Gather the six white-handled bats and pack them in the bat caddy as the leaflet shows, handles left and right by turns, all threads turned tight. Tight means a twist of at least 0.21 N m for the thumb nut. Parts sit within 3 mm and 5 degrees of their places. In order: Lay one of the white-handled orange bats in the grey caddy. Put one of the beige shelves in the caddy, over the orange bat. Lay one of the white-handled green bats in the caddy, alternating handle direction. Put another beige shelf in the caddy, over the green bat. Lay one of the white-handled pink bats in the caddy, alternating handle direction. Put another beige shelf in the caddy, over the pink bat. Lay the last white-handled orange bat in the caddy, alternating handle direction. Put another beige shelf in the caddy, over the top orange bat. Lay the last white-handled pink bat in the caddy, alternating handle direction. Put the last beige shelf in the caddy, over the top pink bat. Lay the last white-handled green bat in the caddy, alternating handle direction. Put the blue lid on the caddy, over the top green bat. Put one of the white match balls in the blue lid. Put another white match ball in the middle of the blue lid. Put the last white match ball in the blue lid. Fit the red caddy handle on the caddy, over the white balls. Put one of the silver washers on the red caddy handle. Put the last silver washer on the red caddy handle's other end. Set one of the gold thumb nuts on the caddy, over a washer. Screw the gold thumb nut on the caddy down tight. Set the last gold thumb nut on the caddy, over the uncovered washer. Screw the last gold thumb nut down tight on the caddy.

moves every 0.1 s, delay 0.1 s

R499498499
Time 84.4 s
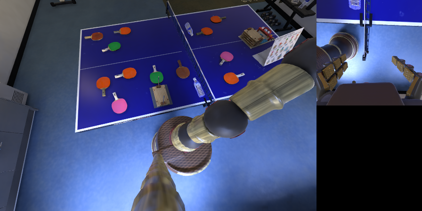C568 R648698331500600500595500531132e589549294 E482568

E510495
E531483
E553471
E560468
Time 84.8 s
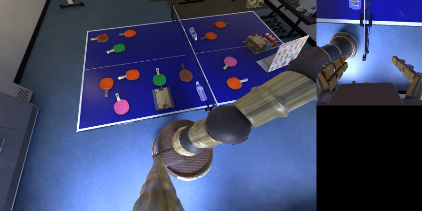C566 R654698320500600500597500525132e593550287 E486566

E546476
hold
hold
hold
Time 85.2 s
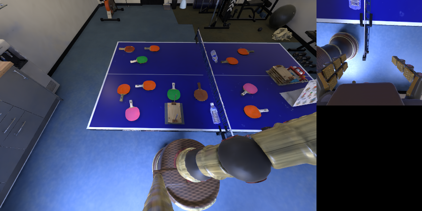C561 R667700288500600500600500506132e601552267 E497560

hold
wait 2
R499492499
R498485499
R495474502500499500500
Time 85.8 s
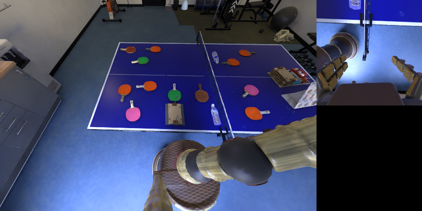C560 R667699287500600500600500505132e600551267 E497560

R491467507500497500460
R483469515500495500460
R474477522500492500460
R468486530501490500500
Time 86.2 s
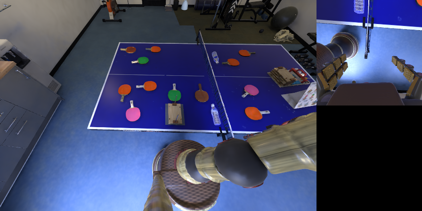C560 R663688291500600500600500510132e592545266 E497560

R464493535501488501500
R462497536501488501460
R462497536501488501460
R460497535501488501460
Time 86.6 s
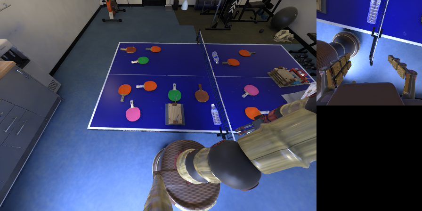C560 R649684305501600500597500526111e582542269 E497560

R460497536501487501460
R460497536501487501464
R461497536501488501500
R461497536501488501500
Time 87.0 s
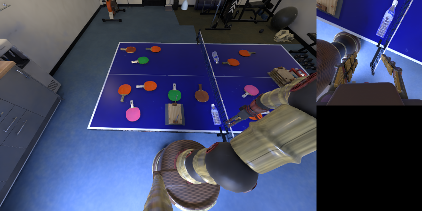C560 R633683321501600500590500543074e574540273 E497560

R461497536501487501500
R461497536501487502500
R461497536501488502500
R461498537501488501500
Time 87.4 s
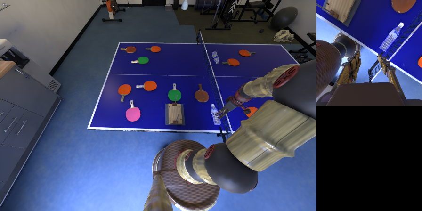C560 R616682337500600500580500559056e569540278 E497560

R461497537502487501500
R461496537502487501500
R461496536501488501500
R461497536501488501500
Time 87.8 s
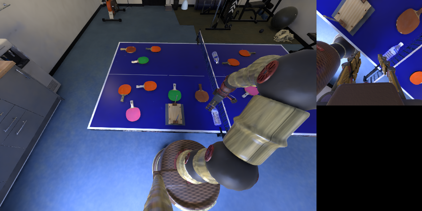C560 R600681353500600500568500573056e564541284 E497560

R461497537501487502500
R461497537501487502500
R461497537501488501500
R461497536501488501500
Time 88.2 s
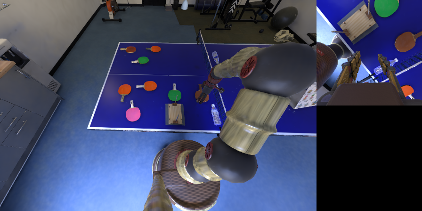C560 R583680369499600500553500585056e560543292 E497560

R462497537501487501500
R462497537501487501500
R462497537501488501500
R462497536501488501500
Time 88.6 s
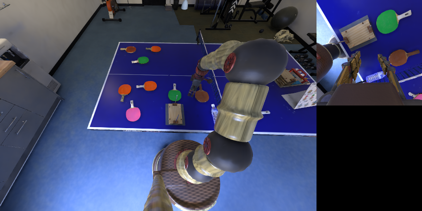C560 R567679385499600500537500593056e555546301 E497560

R462497537501487501500
R462497537501487501500
R462497537501488501500
R462497536501488501500
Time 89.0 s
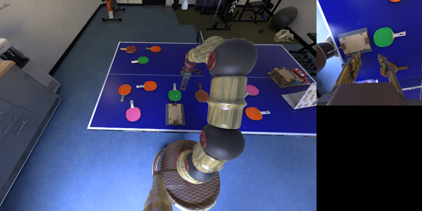C561 R550679400499600500519501598056e549552312 E497560

R463497536501488501500
R463496536501488501500
R464497535501488501500
R468497531501489501500
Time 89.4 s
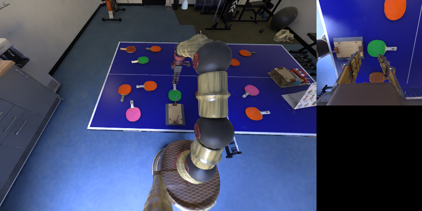C561 R534678416498600499501501600056e542560323 E497560

R474498525501491501500
R483497517501494501500
R490497510501496501500
R496498504
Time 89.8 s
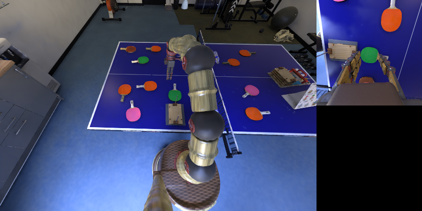C561 R522677427498600499487501599056e537567330 E497560

hold
R501498499
hold
hold
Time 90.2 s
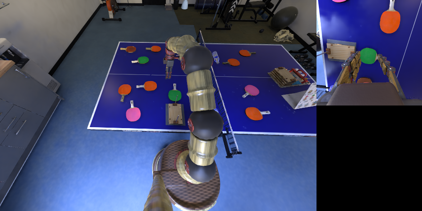C561 R520677429498600500486500599056e536568331 E497560

hold
R502498498
R503497498
hold
hold
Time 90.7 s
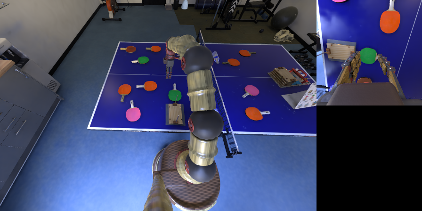C561 R521677429497600500486500599056e536568331 E497560

hold
B500502500
B502508499
B505518497
